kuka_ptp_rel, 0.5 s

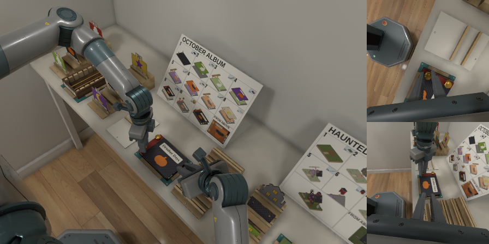R joints 25 46 -22 129 -101 80 -21, 491 -162 180, 19 66 -73, 96 -27 0, 15. L joints 84 23 -110 110 -103 71 -147, 507 60 47, 0 0 -100, 84 54 0, 21. Torso joints 759. Base. Camera 170 -423 922, 47 41 -78, 70 -71 5

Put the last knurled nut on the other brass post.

R: PTP_REL {A1 0.10, A2 0.01, A3 0.03, A4 0.03, A5 0.08, A6 0.06, A7 0.09}
L: PTP_REL {A1 -1.77, A2 0.50, A3 2.47, A4 0.10, A5 -0.95, A6 2.24, A7 34.18}
L: GRIP(35.9)
SET_torso({t1 -0.9})
